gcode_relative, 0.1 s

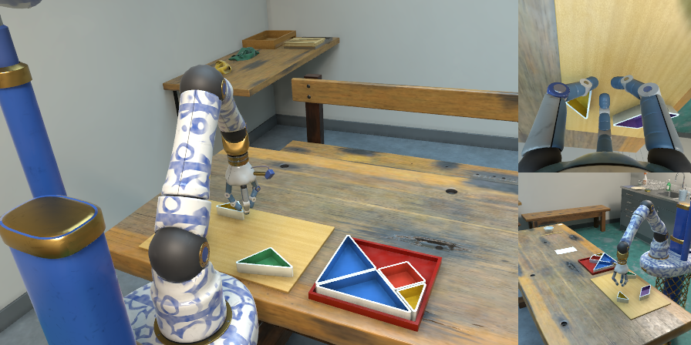R 525 164 80, 1 -1 -100, -95 32 -1, 22, tips 0 -19 147, 17 10 146, -16 9 146. Base. Camera -468 -534 790, 75 48 -44, 50 -86 -9

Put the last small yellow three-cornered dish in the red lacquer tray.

G91 G1 X4.8 Y19.1 Z-1.5 A0.1 B0.1 C4.5 S22.5
